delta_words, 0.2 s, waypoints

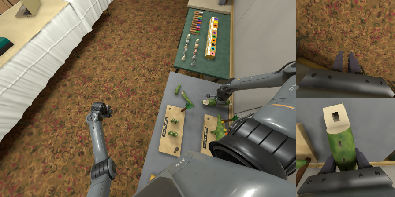R 595 809 279, 34 94 -1, 5 0 100, 56. L -317 824 177, 0 100 0, -7 0 100, 20. Base. Camera 854, 0 93 36, 100 0 0

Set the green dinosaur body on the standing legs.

R up 12 near 1 tipaway 0 close 10 L right 0
